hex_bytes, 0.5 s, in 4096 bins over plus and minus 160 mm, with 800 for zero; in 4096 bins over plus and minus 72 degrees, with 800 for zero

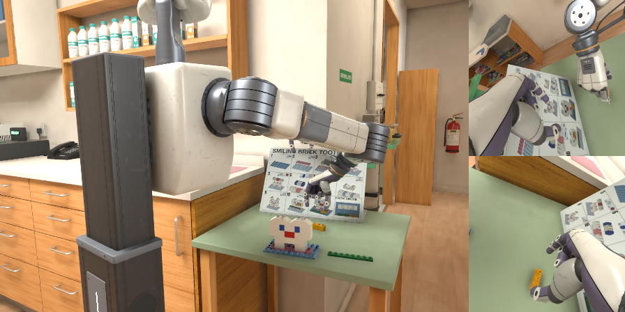R 285 353 1207, -12 99 -10, -65 0 76, 44, tips 15 6 124, 15 87 125, 6 44 74, -10 41 66, -21 39 60. L 259 165 1342, 0 100 0, -98 0 19, 28, tips 16 -17 124, 15 -77 125, 6 -43 74, -10 -40 66, -21 -40 59. Base. Camera 447, 0 14 99, 100 3 0

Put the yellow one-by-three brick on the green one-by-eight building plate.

74D8079ED8057F47AC891800800800800800800800800800800800800800800800800800800800800800B5C800800800800800800800800800800800800800800800800800800
